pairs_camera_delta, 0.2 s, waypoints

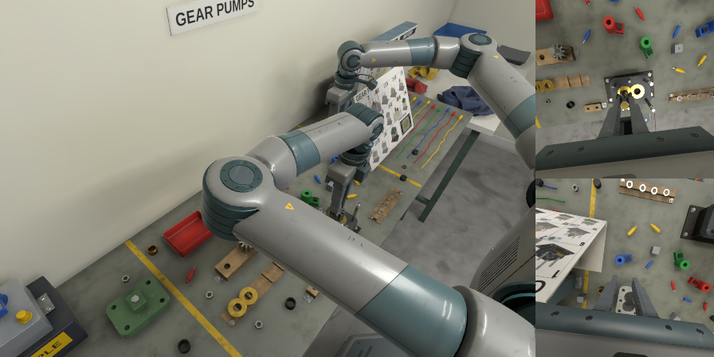R 234 -174 1075, -4 73 69, -63 51 -58, 34. L 187 72 814, -4 72 69, 65 -51 56, 19. Base. Camera 777, 4 -72 -69

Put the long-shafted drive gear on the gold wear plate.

R: position x=+0 y=+0 z=+0 | L: position x=+0 y=+4 z=+4 grip=-19 | base forward=+0 left=+0 turn_left=+0.0
